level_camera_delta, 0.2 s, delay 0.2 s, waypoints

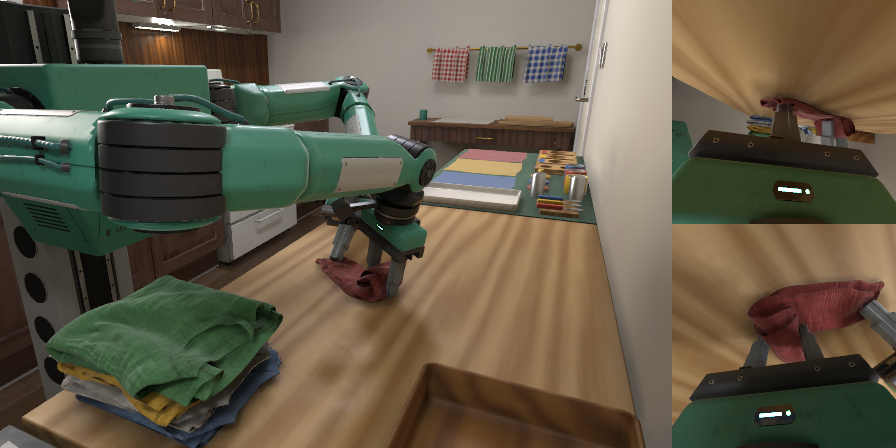R 75 333 703, -11 98 18, -52 -21 83, 44. L 0 333 815, -33 64 -70, 91 0 -42, 0. Base. Camera 352, 0 32 95, 100 1 0

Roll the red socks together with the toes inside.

R503501496505499504492 L500501500500500500501 B500501500
